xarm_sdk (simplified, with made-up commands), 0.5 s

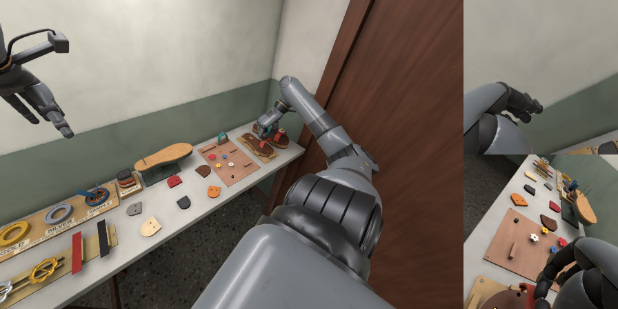R 351 -605 85, 1 2 -100, 49 87 3, 0, tips 17 37 107, 24 52 109, 6 44 65, -13 42 58. L 603 -52 339, 0 0 -100, -100 0 0, 96, tips 17 13 122, 29 -106 123, 6 -107 125, -18 -107 121. Camera 103 -64 538, 46 -55 -70, -77 -64 0
right.set_servo_cartesian([351.3, -604.9, 84.5, 178.6, -0.1, 150.9])
right.set_gripper_position(0)
right.move_thumb(17.1, 37.0, 107.1)
right.move_index(24.4, 51.7, 108.6)
right.move_middle(5.6, 44.1, 64.8)
right.move_ring(-13.4, 42.0, 58.4)
left.set_servo_cartesian([603.2, -52.4, 339.5, 180.0, 0.0, -90.0])
left.set_gripper_position(850)
left.move_thumb(16.8, 12.6, 122.0)
left.move_index(29.1, -106.0, 123.5)
left.move_middle(5.6, -106.9, 124.6)
left.move_ring(-18.0, -107.0, 121.0)

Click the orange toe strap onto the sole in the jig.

right.set_servo_cartesian([353.2, -603.9, 68.5, 177.7, -1.2, 144.6])
right.set_gripper_position(1)
right.move_thumb(18.1, 40.7, 105.7)
right.move_index(24.4, 48.4, 106.9)
right.move_ring(-13.2, 41.2, 59.0)
left.set_servo_cartesian([603.0, -52.6, 339.6, 180.0, 0.0, -90.0])
